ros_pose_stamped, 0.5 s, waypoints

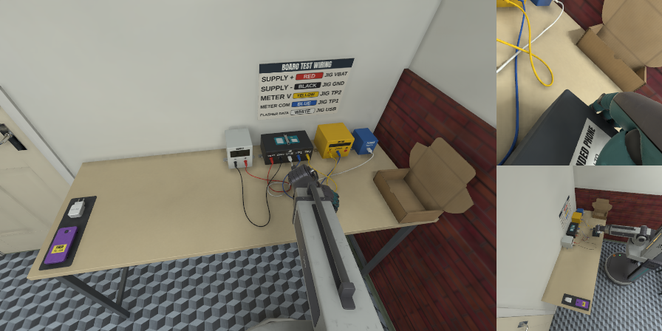R 585 -114 58, -1 1 -100, 19 -98 -1, 93, tips 14 -21 116, 22 119 110, 4 116 116, -12 120 110, -28 107 94. Base. Head 0 46. Camera 34 168 849, 69 0 -72, 0 -100 0
pose: {position: {x: 0.5855, y: -0.1139, z: 0.0576}, orientation: {x: -0.995, y: -0.096, z: 0.004, w: 0.003}}
gripper: {position: 0.0931}
thumb: {thumb_x: 0.0144, thumb_y: -0.0209, thumb_z: 0.1158}
index: {index_x: 0.0217, index_y: 0.1194, index_z: 0.1097}
middle: {middle_x: 0.0042, middle_y: 0.1163, middle_z: 0.1158}
ring: {ring_x: -0.0124, ring_y: 0.1202, ring_z: 0.1102}
little: {little_x: -0.0284, little_y: 0.1073, little_z: 0.0941}
base: {forward: 0.0000, left: 0.0000, turn_left: 0.000}
head: {pan: 0.000, tilt: 0.804}

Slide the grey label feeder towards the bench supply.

pose: {position: {x: 0.5709, y: -0.0551, z: 0.0560}, orientation: {x: -0.995, y: -0.095, z: 0.004, w: 0.010}}
thumb: {thumb_x: 0.0147, thumb_y: -0.0303, thumb_z: 0.1099}
index: {index_x: 0.0215, index_y: 0.1116, index_z: 0.1138}
middle: {middle_x: 0.0041, middle_y: 0.1140, middle_z: 0.1164}
ring: {ring_x: -0.0124, ring_y: 0.1186, ring_z: 0.1110}
little: {little_x: -0.0286, little_y: 0.1063, little_z: 0.0949}
head: {pan: -0.002, tilt: 0.804}
